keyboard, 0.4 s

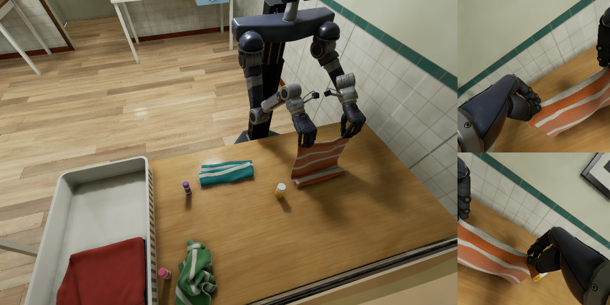R 344 699 564, 21 93 -30, 24 -35 -91, 1, tips 16 39 124, 21 55 127, 4 55 125, -12 47 121, -28 49 109. L 519 698 610, -3 93 -36, -24 34 91, 0, tips 16 -36 124, 23 -51 126, 5 -51 125, -12 -47 122, -28 -49 110. Base. Camera 1733, -1 80 59, 100 1 0

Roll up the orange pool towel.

R> a1 r1 w2 x1 L> a1 r1 w2 B 31 0 0.0
